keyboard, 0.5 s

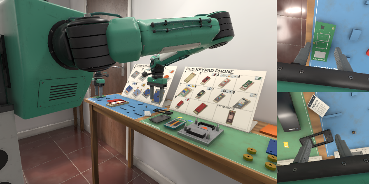R 109 220 872, 0 100 0, -70 0 71, 56. L -303 276 1178, 0 100 -1, 69 -1 -73, 56. Base. Camera 305, 1 21 98, 100 -3 0

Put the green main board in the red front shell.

L> a3 f9 e1
